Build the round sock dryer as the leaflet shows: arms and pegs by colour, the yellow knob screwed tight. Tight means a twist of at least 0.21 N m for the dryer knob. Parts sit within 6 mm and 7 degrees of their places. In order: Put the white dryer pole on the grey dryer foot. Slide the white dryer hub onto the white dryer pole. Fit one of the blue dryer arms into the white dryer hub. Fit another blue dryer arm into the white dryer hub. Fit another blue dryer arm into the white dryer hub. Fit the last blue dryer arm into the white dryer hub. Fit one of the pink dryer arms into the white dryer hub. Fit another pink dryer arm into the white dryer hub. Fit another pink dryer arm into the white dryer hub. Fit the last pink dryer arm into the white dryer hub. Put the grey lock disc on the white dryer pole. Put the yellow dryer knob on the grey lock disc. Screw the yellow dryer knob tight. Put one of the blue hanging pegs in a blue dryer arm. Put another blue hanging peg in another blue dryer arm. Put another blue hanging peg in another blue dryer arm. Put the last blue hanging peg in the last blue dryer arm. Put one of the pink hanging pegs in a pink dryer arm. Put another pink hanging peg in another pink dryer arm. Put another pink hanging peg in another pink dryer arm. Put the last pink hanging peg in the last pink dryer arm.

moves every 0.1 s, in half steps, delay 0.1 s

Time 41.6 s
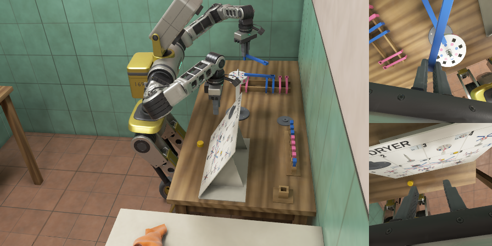C536 R516717574500600500482500402046e463677528 L558709681500600500412500452011e532674744

L461502440500560500500e519490462
L468532451498554501500e519510472
L478564465498554501500e519528487
L486582479500554500500
L493572489500536500500
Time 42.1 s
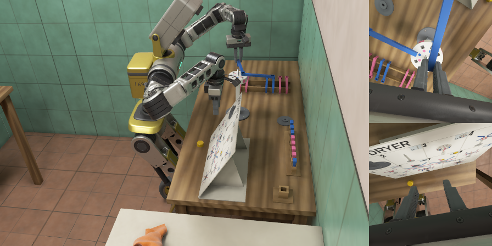C536 R516717574500600500482500402046e463677528 L549717668500600500400500507011e537677737

L496552495500516500500
L499526498
L500508500
hold
hold
L502504501
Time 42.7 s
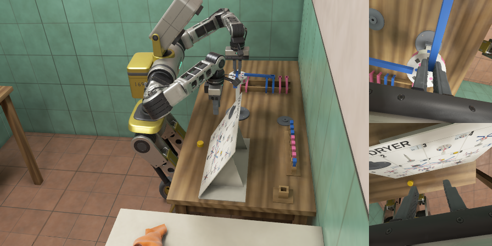C536 R516717574500600500482500402046e463677528 L548726667500600500402500519011e538681737

L505508503
L502514501
L500518500
L500524500
L500526500
